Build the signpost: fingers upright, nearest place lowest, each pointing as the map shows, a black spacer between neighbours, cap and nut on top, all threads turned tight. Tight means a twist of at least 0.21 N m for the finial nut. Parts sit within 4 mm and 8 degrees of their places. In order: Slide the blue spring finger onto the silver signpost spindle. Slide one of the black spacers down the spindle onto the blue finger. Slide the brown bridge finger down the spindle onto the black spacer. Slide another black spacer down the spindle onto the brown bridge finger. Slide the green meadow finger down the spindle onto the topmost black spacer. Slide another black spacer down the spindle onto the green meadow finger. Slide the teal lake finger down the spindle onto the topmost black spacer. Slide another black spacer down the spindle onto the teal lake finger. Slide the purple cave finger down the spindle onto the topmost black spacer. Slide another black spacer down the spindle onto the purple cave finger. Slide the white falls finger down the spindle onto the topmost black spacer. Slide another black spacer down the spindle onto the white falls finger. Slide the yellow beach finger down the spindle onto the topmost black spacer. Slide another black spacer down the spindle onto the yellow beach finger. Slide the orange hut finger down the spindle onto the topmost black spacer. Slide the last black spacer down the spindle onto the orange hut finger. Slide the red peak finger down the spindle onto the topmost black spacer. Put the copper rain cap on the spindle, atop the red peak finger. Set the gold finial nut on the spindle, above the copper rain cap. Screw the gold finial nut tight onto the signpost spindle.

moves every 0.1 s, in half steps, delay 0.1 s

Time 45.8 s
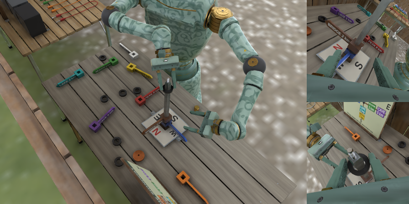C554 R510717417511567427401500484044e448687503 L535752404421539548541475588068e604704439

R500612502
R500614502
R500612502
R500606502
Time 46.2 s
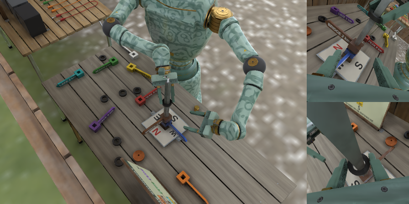C554 R510743418511568427401500484044e447702502 L535752404421539548541475588068e604704439

R500594502
R500570502
R500542502498500500524
R500520502
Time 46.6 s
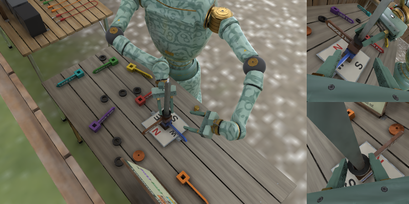C554 R510763418511567427401500484044e449714503 L535752404421539548541475588068e604704439

hold
hold
hold
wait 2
R497484517
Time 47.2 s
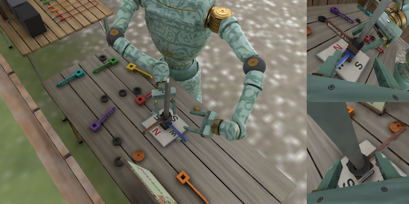C554 R510766418511567427401499484068e449716503 L535752404421539548541475588068e604704439

R494468535
R489454555498498500500
R477448567494492501500
R457454574486484502500
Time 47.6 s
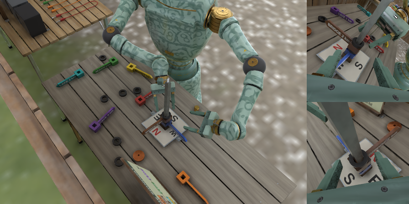C554 R509760425512566426401499484068e443713505 L535752404421539548541475588068e604704439

R439466575478476504500
R429480573472470503500
R425490571469470499500
R424496569469470495500
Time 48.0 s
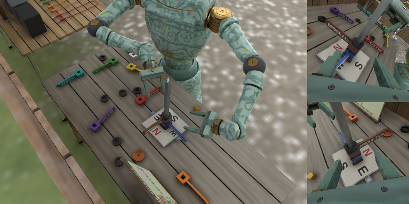C554 R497752440523555420405493468068e422712519 L535752404421539548541475588068e604704439

R429502571470472491500
R431508574473476484500
R434512578478480477500
R443518582487484472500
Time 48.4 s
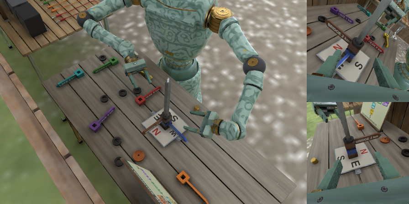C554 R481753455542534416413491452068e404720548 L535752404421539548541475588068e604704439

R449526585496486466500
R457532594508484464500
R462536602519478468500
R468534599525466480500
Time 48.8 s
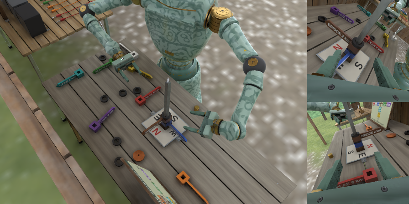C554 R470758474558520421418510443068e402728577 L535752404421539548541475588068e604704439

R469532592523456492500
R464528587519448507500
R459524584513440516500
R453522583508434523500
